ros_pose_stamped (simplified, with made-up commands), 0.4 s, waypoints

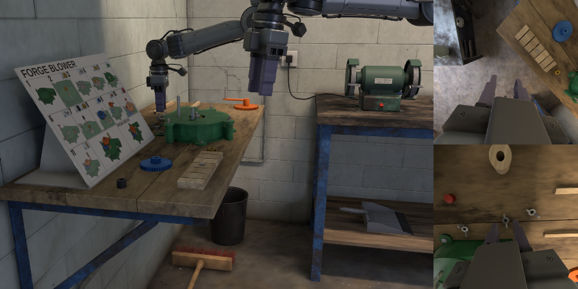R 355 -442 902, 0 0 -100, -36 -93 0, 32. L 260 242 1072, 12 1 -99, 9 -100 0, 39. Base. Camera 621 1071 1217, -29 -91 -29, -95 30 0
right_pose: {position: {x: 0.3549, y: -0.4425, z: 0.9021}, orientation: {x: -0.983, y: 0.181, z: 0.002, w: 0.001}}
right_gripper: {position: 0.0318}
left_pose: {position: {x: 0.2604, y: 0.2425, z: 1.0718}, orientation: {x: -0.997, y: -0.043, z: -0.061, w: 0.003}}
left_gripper: {position: 0.0391}
base: {forward: 0.0000, left: 0.0000, turn_left: 0.000}

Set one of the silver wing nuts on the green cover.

right_pose: {position: {x: 0.3551, y: -0.4421, z: 0.8649}, orientation: {x: -0.983, y: 0.181, z: -0.003, w: -0.001}}
left_pose: {position: {x: 0.2603, y: 0.2423, z: 1.0717}, orientation: {x: -0.997, y: -0.043, z: -0.061, w: 0.003}}
base: {forward: 0.0000, left: 0.0001, turn_left: 0.000}
